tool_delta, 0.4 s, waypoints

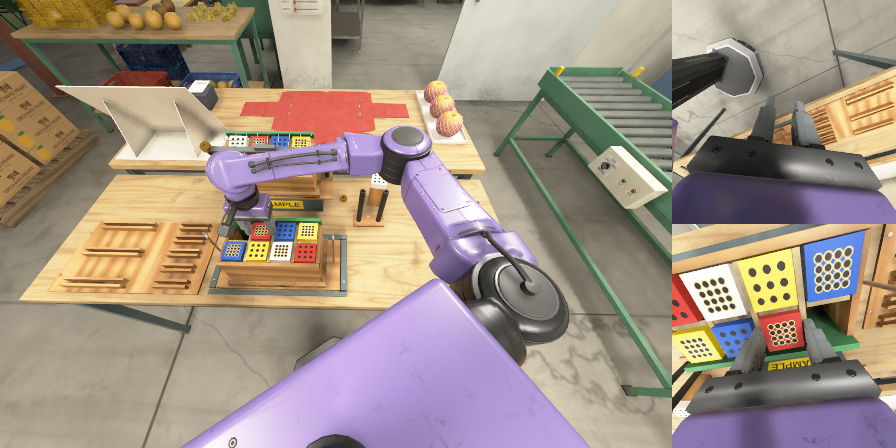R -204 515 324, 0 100 0, -100 0 2, 55. L -462 343 -43, 0 100 0, -78 0 63, 26. Base. Head -31 57. Camera 665, 0 83 55, 100 0 0

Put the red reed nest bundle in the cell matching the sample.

R494455448500500502500 L500500500 B500500500
